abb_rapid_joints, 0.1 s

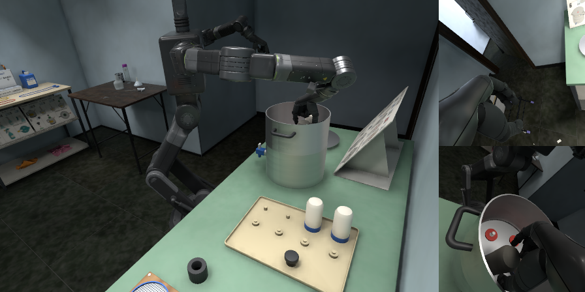R joints 99 60 -110 64 132 -98 -120, 425 -420 244, 1 1 -100, -53 85 0, 37, tips 15 11 124, 15 83 125, 7 44 74, -10 40 66, -21 39 60. L joints 67 83 -50 130 72 -78 47, 385 330 340, 0 0 -100, -100 0 0, 26, tips 15 -26 124, 24 -67 125, 6 -67 125, -10 -41 66, -21 -39 60. Torso joints 366. Base. Camera 143 -1261 641, -3 88 -48, 100 -2 -8
T_ROB_R: MoveAbsJ [98.7,59.9,-110.2,64.2,132.2,-98.5,-119.7], vmax, fine, tool0;
T_ROB_R: g_MoveTo 36.9;
T_ROB_R: Set_thumb [15.3,11.5,124.1];
T_ROB_R: Set_index [14.6,82.9,125.4];
T_ROB_R: Set_middle [6.6,43.8,73.9];
T_ROB_R: Set_ring [-9.8,40.2,66.1];
T_ROB_R: Set_little [-21.4,38.8,59.7];
T_ROB_L: MoveAbsJ [66.9,83.2,-50.3,130.1,71.9,-78.4,46.6], vmax, fine, tool0;
T_ROB_L: g_MoveTo 25.9;
T_ROB_L: Set_thumb [14.6,-26.3,124.4];
T_ROB_L: Set_index [23.7,-67.2,125.2];
T_ROB_L: Set_middle [6.5,-67.2,125.3];
T_ROB_L: Set_ring [-9.6,-40.7,65.8];
T_ROB_L: Set_little [-20.9,-38.9,59.8];
Set_torso [366.0];
Set_base [0.0,0.0,0.0];

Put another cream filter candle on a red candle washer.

T_ROB_R: MoveAbsJ [99.0,52.7,-112.5,60.9,124.7,-109.1,-141.6], vmax, fine, tool0;
T_ROB_R: g_MoveTo 35.3;
T_ROB_R: Set_thumb [15.2,13.8,124.1];
T_ROB_R: Set_index [15.1,80.3,125.4];
T_ROB_R: Set_middle [6.6,43.9,73.4];
T_ROB_R: Set_ring [-9.9,40.5,65.5];
T_ROB_R: Set_little [-21.2,38.8,59.8];
T_ROB_L: MoveAbsJ [67.0,83.2,-50.2,130.1,72.1,-78.5,46.6], vmax, fine, tool0;
T_ROB_L: g_MoveTo 25.8;
T_ROB_L: Set_thumb [14.7,-26.1,124.4];
T_ROB_L: Set_index [24.1,-68.0,124.9];
T_ROB_L: Set_middle [6.5,-67.3,125.3];
T_ROB_L: Set_ring [-9.7,-40.8,65.8];
T_ROB_L: Set_little [-21.1,-39.3,59.4];
Set_base [0.1,0.1,0.0];
